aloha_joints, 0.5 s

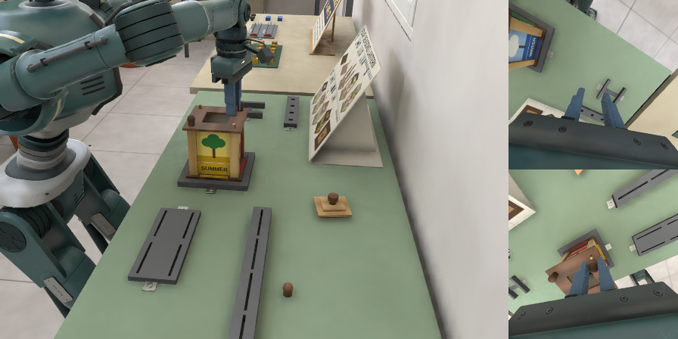R joints 113 12 -101 94 -68 83 94, 412 17 201, 0 0 -100, -26 -96 0, 17. L joints 129 78 -112 123 -74 100 60, 342 336 215, 0 0 -100, -26 96 0, 32. Torso joints 404. Base. Camera 564 -963 621, -9 86 -51, 99 11 1
[2.256, 1.360, -1.946, 2.139, -1.293, 1.748, 1.044, 0.29, 1.976, 0.202, -1.758, 1.634, -1.182, 1.455, 1.637, 0.16, 0.404, 0.000, 0.000, 0.000]

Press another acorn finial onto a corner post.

[2.256, 1.360, -1.946, 2.139, -1.293, 1.748, 1.044, 0.29, 1.962, 0.187, -1.766, 1.645, -1.194, 1.432, 1.659, 0.00, 0.404, 0.000, 0.000, 0.000]
